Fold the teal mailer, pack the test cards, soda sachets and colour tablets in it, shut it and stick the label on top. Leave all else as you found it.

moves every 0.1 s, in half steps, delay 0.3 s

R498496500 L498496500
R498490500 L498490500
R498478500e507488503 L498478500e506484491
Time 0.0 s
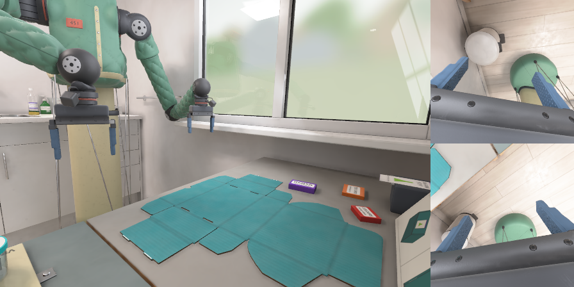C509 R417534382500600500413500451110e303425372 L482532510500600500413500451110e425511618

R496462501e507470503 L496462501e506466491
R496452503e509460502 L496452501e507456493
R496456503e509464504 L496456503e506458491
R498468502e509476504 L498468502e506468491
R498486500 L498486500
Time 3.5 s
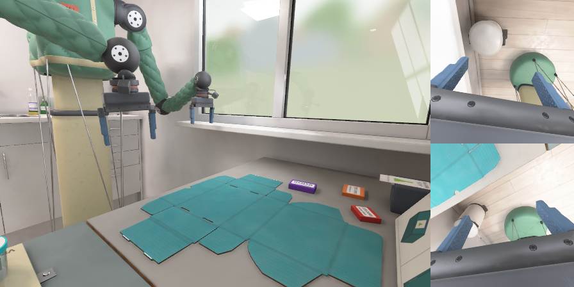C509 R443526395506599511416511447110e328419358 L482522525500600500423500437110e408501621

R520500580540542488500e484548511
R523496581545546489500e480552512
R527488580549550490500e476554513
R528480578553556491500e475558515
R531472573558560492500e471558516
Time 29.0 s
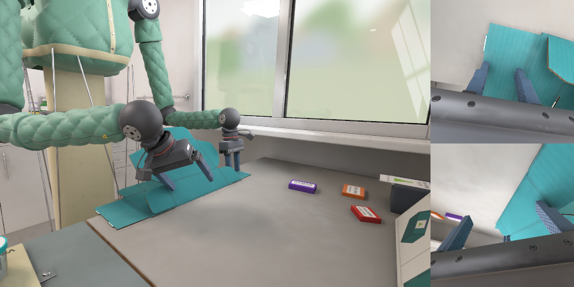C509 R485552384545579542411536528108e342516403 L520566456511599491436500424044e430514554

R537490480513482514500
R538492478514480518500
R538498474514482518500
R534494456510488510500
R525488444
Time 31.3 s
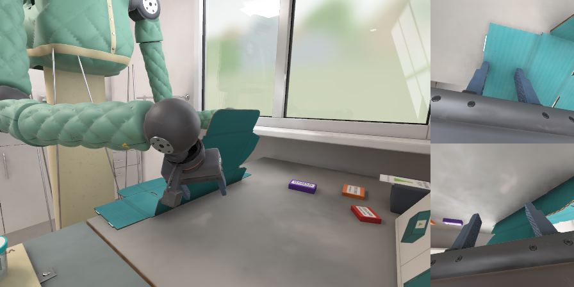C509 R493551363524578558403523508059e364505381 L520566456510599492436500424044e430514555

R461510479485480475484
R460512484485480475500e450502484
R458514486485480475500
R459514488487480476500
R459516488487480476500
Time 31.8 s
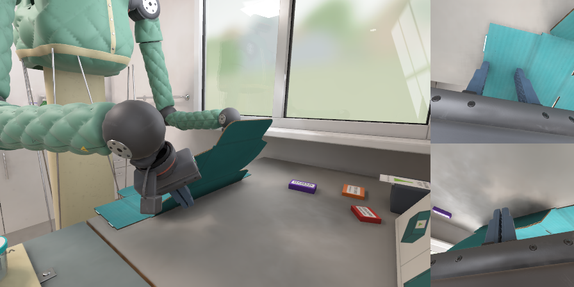C509 R484554356531579553411544486000e350506377 L520566456510599491436500424044e430514555

R462514491485480475500
R463516499485480475500
R477516515485480475500
R494518530487480474500
R510514541487480474500
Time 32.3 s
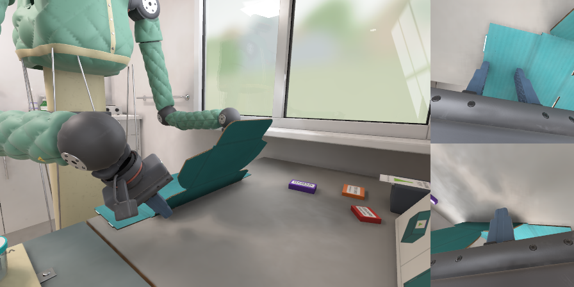C509 R474558353540578548428559464000e335507377 L520566456510599492436500424044e430514555

R516506540487482476500
R512496540491488486500
R496490540497498495500
R477484537496506493500
R465486540495514487500
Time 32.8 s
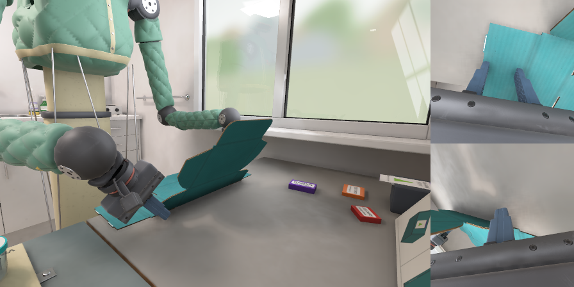C509 R474561361548574546450567445000e330509381 L520566456510599491436500424044e430514555

R463486548494520483500
R466484556496526482500
R482482561499526486500
R494486562502524489500
R510490559501522494500
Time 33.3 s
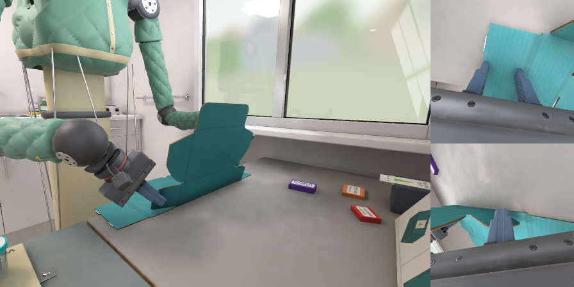C509 R467557371560570538452570447000e314513394 L520566456511599492436500424044e430514555

R522498557499522496500
R534500548500518498500
R543506540502516498500e540514565
R542508526502514500500
R536512515504512499500
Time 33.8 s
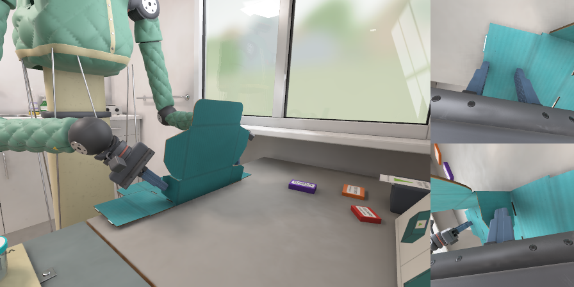C509 R469555386571566524447573457000e312517414 L520566456510599491435500424044e430514554

R522506506502508500500
R506502501
R487494497500496500500
R465490497496492501500
R437492513486494503500
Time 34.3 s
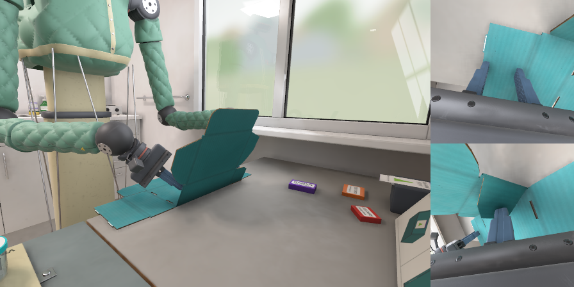C509 R478557390574565518443574464000e319518423 L520566456510599491435500424044e431514554

R417496535476498503500 L496510499
R418500558470502504500 L490484490497500496500
R427506572468502504500 L479458476495500495503
R442510585468502504500 L461454449495500495500
R447512592468502504500 L442470424494500493505
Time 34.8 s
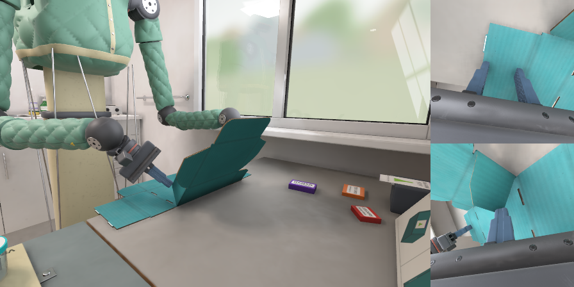C509 R464556395572568512443568454000e303516429 L520565456510599492435500424044e430514555

R453514591468504504500 L431486412494502493500
R456514586470502504500 L432492416495502495500
R472508555482502504500e480480563 L458496445497500496500
R489502518e488498492 L484498481500500498500
R498500500498500500500e490508453
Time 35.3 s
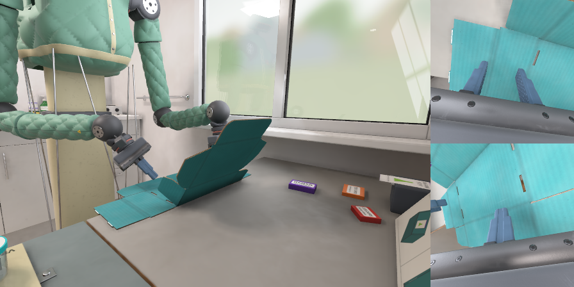C509 R450559418569572490439549438000e290510459 L507558439515598487435500424049e423517546

R496502501e488506453 L497500496
R484514530488500500500e484492513 L476498470498500498500
R469530559476502503500e481480559 L452502442495502495500
R474554552472502504500e491486547 L452518444
R489570518474502503500e510504500 L470534465497500496500
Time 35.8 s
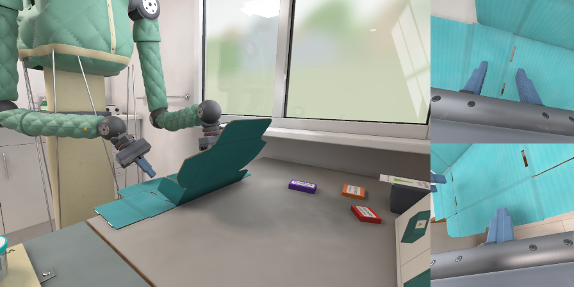C509 R448561423568572485438544435000e287509457 L503558433516598486435500424049e421517543

R512562487478502504500e529514482 L486542482
R525538472482502504500e537514490 L496538493500500498500
R520514480 L500520498
R505504495496500501500
hold
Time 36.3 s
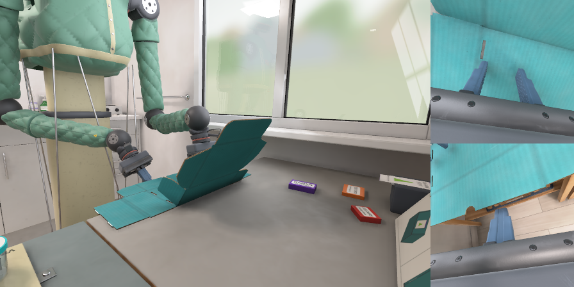C509 R446575429565569468436526428000e290509461 L495565423519597483434500425049e417518538

hold
R496482499
R496464499
R496444501
R498430500
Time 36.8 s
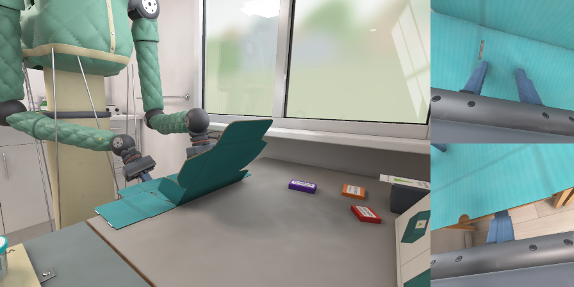C509 R447576427564569465436524427000e290510461 L495565423520597483434500425049e417518538

R507428493e496502491
R515432485e509508484
R526440476e520512480
R531450471e528512478
R540460465e537516472
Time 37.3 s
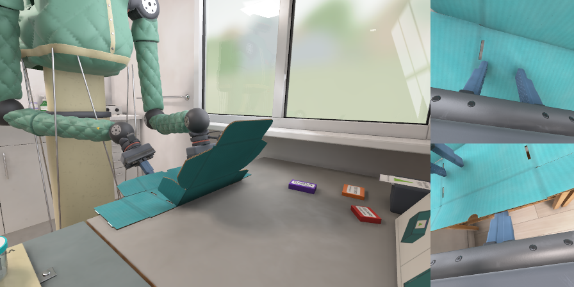C509 R448561426564569466436524427000e289510460 L495565423519597483434500425049e417518538

R543472461e545518468
R548488456e550520465 L498516502500502500500
R546502456e549516468
R545518458e547514468
R539526463e543512471
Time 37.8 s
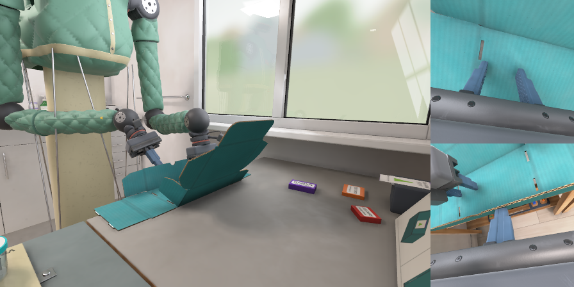C509 R457551418564569466436524427000e299514452 L495565423520597483434500424049e417518538

R529528474e532510479
R515518485e518506488
R496496501e498500500
R480480514e484494511
R465472530e466490523
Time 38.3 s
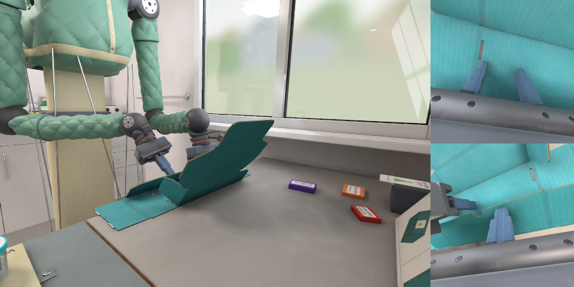C509 R467556409564569466436524427000e308517447 L495565423520597483434500424049e417518538

R453474540e453486532
R446488548e448484537
R445502542502500502500e448484527
R439508523513496505500
R434506499525492511500
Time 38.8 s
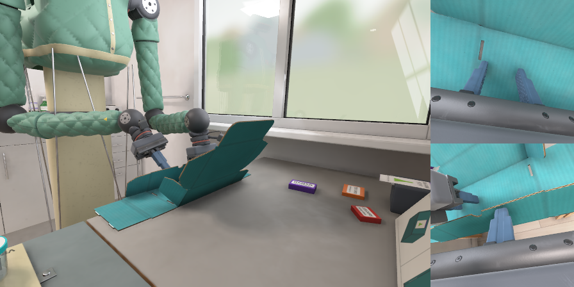C509 R459551416564569466436524427000e298514453 L495565423520597483434500424049e417518538

R436512476531488514500
R445516462531488514500
R454520452531486514500
R461520451531486514500
R461520449532488516500
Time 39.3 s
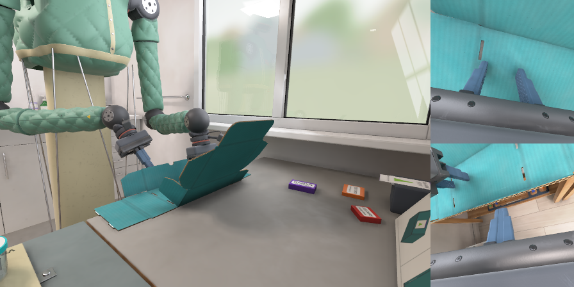C509 R444554417560578483438532428000e285511439 L495565423520597483434500424049e417518538

R463518448532488516500e492486389
R468514455527490513500e493484405
R472512463522492510500e495486425
R484506481513494505500e498494462
R494500493e503498485
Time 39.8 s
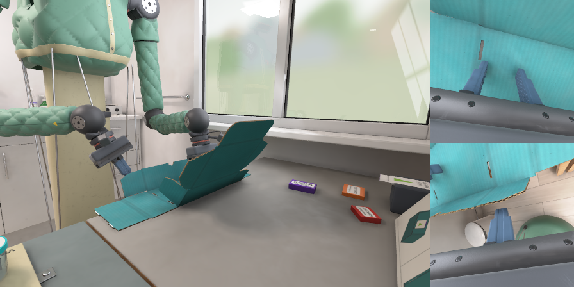C509 R433559404550586512441544432000e282508411 L495565423520597483434500424049e417518538

hold
hold
hold
hold
R500498502
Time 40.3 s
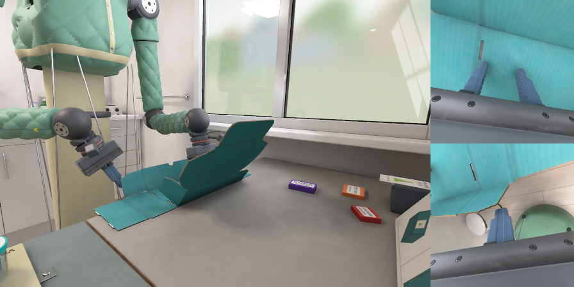C509 R431561400546586521441547434000e281507407 L495565423520597483434500425049e417518538

R501498504
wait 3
R510496490
R522492477498496502500
R530486469499496504500
R536480468500496508500
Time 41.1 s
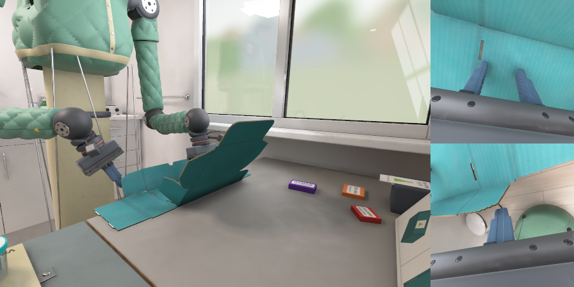C509 R431561400546586521441547434000e282508406 L495565423520597483434500425049e417518538

R543474473502496508500
R551472479502496508500
R558476494500496510500
R563480508500496510500
R560486523500496510500
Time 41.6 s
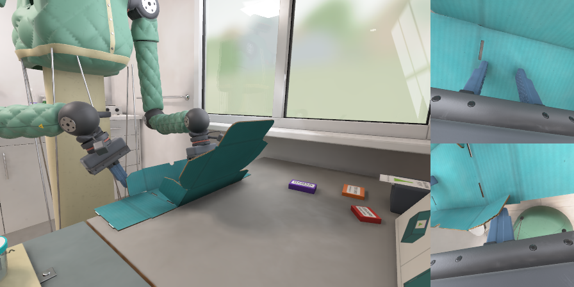C509 R440557393541588523442545432000e295510398 L495565423520597483434500425049e417518538

R552492534500498510500
R544498544500496510500
R534504548500496510500
R521510551500498510500
R510514551502498508500
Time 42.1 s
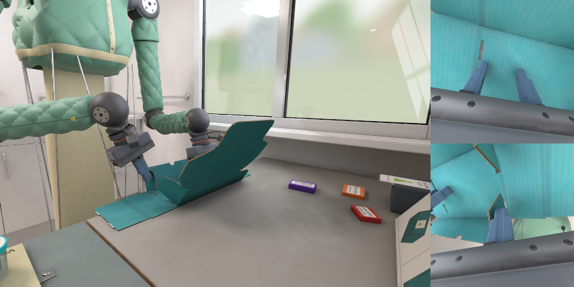C509 R455554397532592524440539431000e315514397 L495565423520597483434500425049e416518538

R504510538501498504500
R499502515
R496492482500500498500
R491486457498502492500
R469490439487506486500
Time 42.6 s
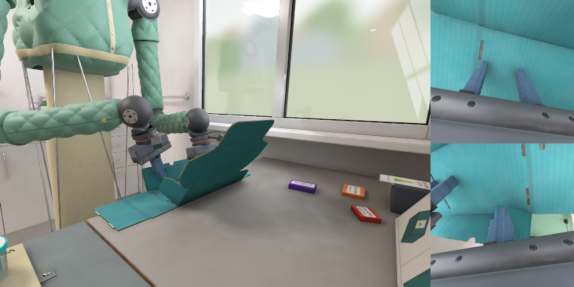C509 R459556408525594525439535429000e321515401 L495565423520597483434500425049e416518538

R442498434476508482500
R420500447469510480500
R409500463467510480500
R405508472467510480500
R411518475467510480500
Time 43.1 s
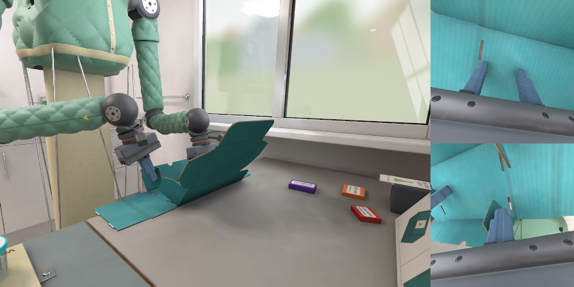C509 R451555395535593513439533428000e303512397 L495565423520597483434500425049e416518538

R422542477465510480500
R443562479467510480500
R471578479467510480500
R498578478470508482500
R521556473474508485500
